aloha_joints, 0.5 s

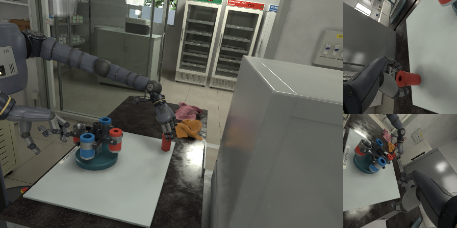R joints 52 72 -45 116 88 -51 -25, 525 -253 225, 34 5 -94, 50 84 23, 57, tips 15 11 124, 23 82 125, 6 82 125, -10 40 65, -22 39 59. L joints 73 23 -70 44 87 -46 -56, 772 185 93, 33 14 -93, -49 87 -5, 60, tips 15 -9 124, 24 -85 125, 7 -85 125, -10 -40 66, -22 -39 60. Torso joints 685. Camera 935 -724 599, -16 90 -40, 97 23 13
[1.268, 0.400, -1.228, 0.761, 1.525, -0.795, -0.981, 0.63, 0.015, -0.009, 0.124, 0.024, -0.085, 0.125, 0.007, -0.085, 0.125, -0.010, -0.040, 0.066, -0.022, -0.039, 0.060, 0.903, 1.250, -0.779, 2.022, 1.540, -0.883, -0.433, 0.59, 0.015, 0.011, 0.124, 0.023, 0.082, 0.125, 0.006, 0.082, 0.125, -0.010, 0.040, 0.065, -0.022, 0.039, 0.059, 0.685]

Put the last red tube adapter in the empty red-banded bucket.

[1.268, 0.401, -1.228, 0.762, 1.523, -0.795, -0.979, 0.61, 0.015, -0.012, 0.124, 0.024, -0.083, 0.125, 0.007, -0.083, 0.125, -0.010, -0.040, 0.066, -0.021, -0.039, 0.059, 0.883, 1.295, -0.763, 2.014, 1.573, -0.856, -0.439, 0.59, 0.015, 0.011, 0.124, 0.023, 0.082, 0.125, 0.006, 0.082, 0.125, -0.010, 0.040, 0.066, -0.021, 0.039, 0.059, 0.685]
